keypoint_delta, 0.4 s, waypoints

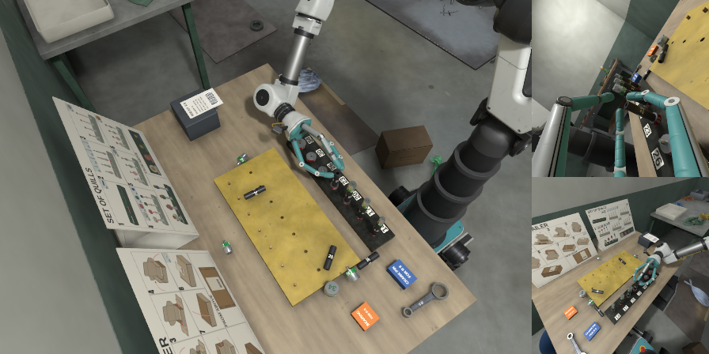R 154 838 499, 60 8 -80, -4 100 7, 26, tips 0 -20 200, 17 9 199, -17 9 200. Base. Camera 946, -3 87 50, 100 4 0

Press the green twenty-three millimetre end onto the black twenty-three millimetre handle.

R439455459501553497484564520t500496500i503502500m497502500 B500500500
